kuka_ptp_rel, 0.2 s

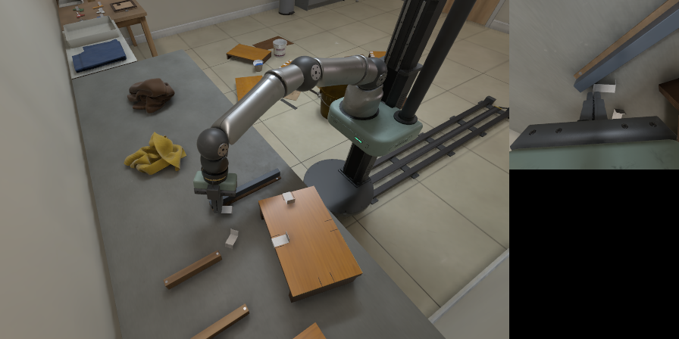R joints -2 66 28 37 -21 69 -38, 783 166 855, 17 14 -98, -83 56 -6, 1. Torso joints 422. Base. Camera 867 578 1496, -30 -57 -76, -86 50 -4

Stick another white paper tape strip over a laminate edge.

PTP_REL {A1 -1.55, A2 -2.23, A3 -0.49, A4 -0.46, A5 0.69, A6 2.15, A7 3.86}
GRIP(0.0)
